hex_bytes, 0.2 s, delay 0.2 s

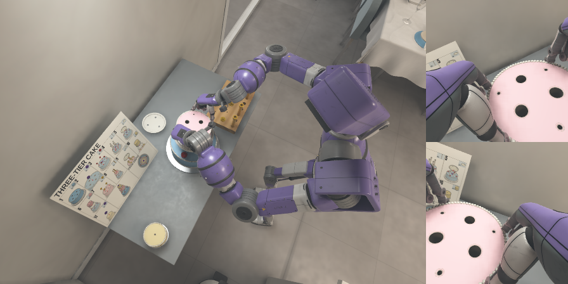R 28 941 582, -14 96 -23, -85 0 52, 63, tips 11 -5 124, 12 100 125, 6 45 64, -10 42 57. L -35 940 476, 15 96 23, 86 -1 -52, 62, tips 11 5 124, 12 -100 125, 6 -45 64, -10 -42 57. Base. Camera 1901, 8 90 43, 100 -8 0

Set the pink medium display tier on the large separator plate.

7FB80280C8008008008177F47EF8017F380C7FC8008008008008008007FA7F97FF8008008008297F580D7FB800800800800800800800800800800800800
